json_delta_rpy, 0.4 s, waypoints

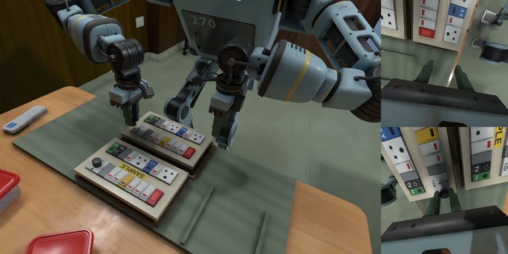R 461 -111 102, 0 0 -100, 100 0 0, 21. L 388 153 144, 0 0 -100, -100 0 0, 52. Base. Camera 869 272 519, -72 -31 -62, -47 88 9

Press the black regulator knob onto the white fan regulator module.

{"right": {"position": {"x": -8.1, "y": 19.9, "z": 1.0}, "rotation": {"roll": 0.0, "pitch": 0.1, "yaw": -0.1}, "grip": 0.09}, "left": {"position": {"x": 0.1, "y": 0.1, "z": -0.1}}}
